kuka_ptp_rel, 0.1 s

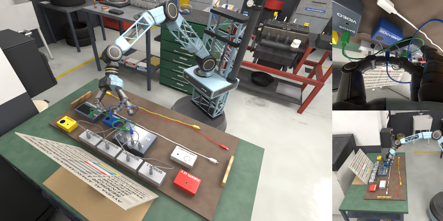R joints 20 40 42 77 14 39 -151, 925 240 97, 38 61 -69, -86 51 -2, 5, tips 0 -16 157, 30 94 176, 0 12 161, -30 95 177. Torso joints 240. Base. Camera 1082 889 704, -44 -58 -68, -83 56 5

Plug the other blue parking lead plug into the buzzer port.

PTP_REL {A1 0.07, A2 -0.08, A3 0.08, A4 0.11, A5 0.01, A6 -0.06, A7 0.00}
GRIP(0.0)
